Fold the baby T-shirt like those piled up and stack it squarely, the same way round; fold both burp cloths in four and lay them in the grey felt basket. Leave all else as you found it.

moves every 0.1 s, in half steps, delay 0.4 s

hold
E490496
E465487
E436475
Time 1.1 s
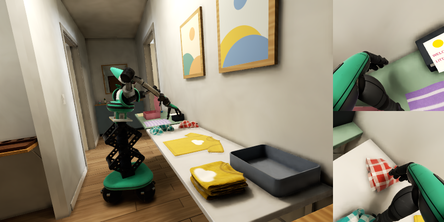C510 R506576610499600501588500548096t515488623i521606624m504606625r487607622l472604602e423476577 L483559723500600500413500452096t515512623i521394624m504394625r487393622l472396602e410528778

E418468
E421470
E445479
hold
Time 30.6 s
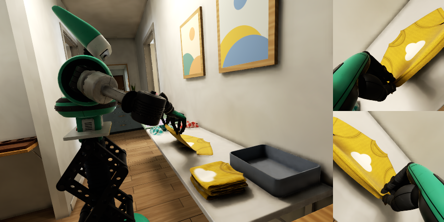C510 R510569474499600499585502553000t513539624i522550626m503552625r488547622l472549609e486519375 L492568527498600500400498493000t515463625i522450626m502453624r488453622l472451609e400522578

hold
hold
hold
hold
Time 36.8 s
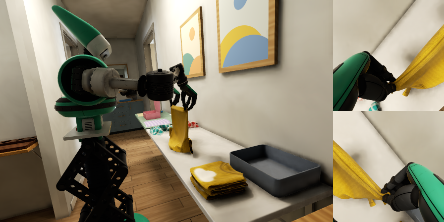C510 R525539480478597487582525552000t513540624i522550626m503552625r488547622l472549609e495503391 L508539532475597499403475494000t515463625i522450626m502453624r488453622l472451609e426509574

R531528510 L528528511501500498500
R529528509501500496500 L528528511501500496500
R529530509 L529530509
R529530507 L529530509499500496500
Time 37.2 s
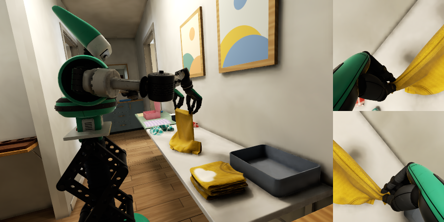C510 R531545482479597487582525552000t513540624i522550626m503552625r488547622l472549609e496504394 L515545534475597499403475494000t515463625i522450626m502453624r488453622l472451609e429511572

R527528508501500498500 L527528508
R523522507 L522524509
R515516505503500497500 L515516505
R508508500 L507508504
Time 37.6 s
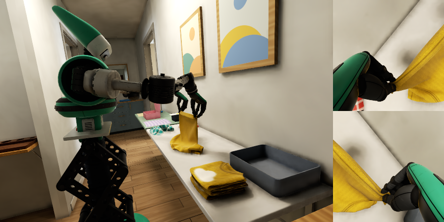C510 R538552484480597487582524552000t513540624i522550626m503552625r488547622l472549609e496506398 L521551536476597499403476494000t515463625i522450626m502453624r488453622l472451609e432513569

R503502499
hold
hold
hold
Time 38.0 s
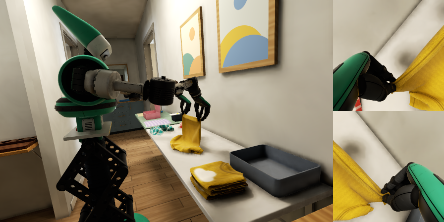C510 R543557486481597488582522552000t513540624i522550626m503552625r488547622l472549609e496508401 L526557538477597498403477494000t515463625i522450626m502453624r488453622l472451609e434515567

hold
hold
hold
R498498499 L499498497
R497500497 L497498497 B502500500
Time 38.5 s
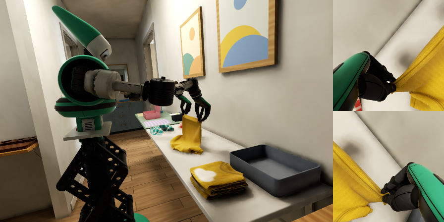C510 R544557486482598489582522553000t513540624i522550626m503552625r488547622l472549609e496508401 L526557538478598499403478494000t515463625i522450626m502453624r488453622l472451609e434515567

R493500496 L493500496 B503501500
R492500493 L493502496 B505502500
R490500493 L490500493 B506502501
R488498492 L488500492 B507502501
R487500488 L487500489 B508503500
R483498486 L483498486 B510503500
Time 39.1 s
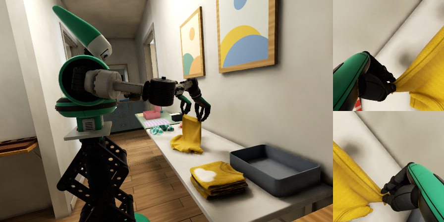C510 R543557485482598489582521553000t513540624i522550626m503552625r488547622l472549609e496509400 L526557538478598499403478494000t515463625i522450626m502453624r488453622l472451609e434515567

R481500486 L481498486 B511503501
R481500486499502502500 L481500486500500500500 B512504501
R478500483e496494478 L480500483 B513504501
R476500482 L476500482 B513504501
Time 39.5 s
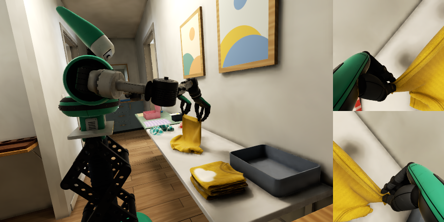C510 R543557485482598489582521553000t513540624i522550626m503552625r488547622l472549609e499509399 L526557538478598499403478494000t515463625i522450626m502453624r488453622l472451609e435516570

R476500482 L477500480 B514505501
R473502479 L475500479 B515505501
R475500479 L474500481 B515505501
R475500479 L474500481 B515505501
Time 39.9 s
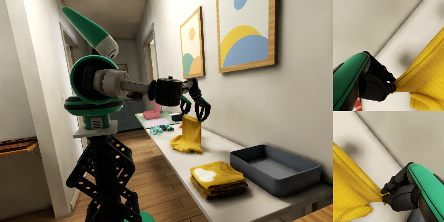C510 R543557486482598489583522552000t513540624i522550626m503552625r488547622l472549609e502509398 L526557538478598499403478494000t515463625i522450626m502453624r488453622l472451609e437516574

R473498479 L473498479 B516505501
R471498478 L473498479500502500500 B516505501
R473500479 L475500479 B516505501
R475500479 L475500481 B516505501
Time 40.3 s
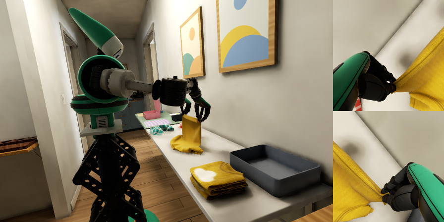C510 R543557486481598489582522552000t513540624i522550626m503552625r488547622l472549609e506509396 L526557538478598499403478493000t515463625i522450626m502453624r488453622l472451609e440517580

R475500481 L473500481 B515505501
R475500481 L475500481 B515505501
R475498479 L475498481 B514504501
R476498482500502500500 L476498482 B514504501
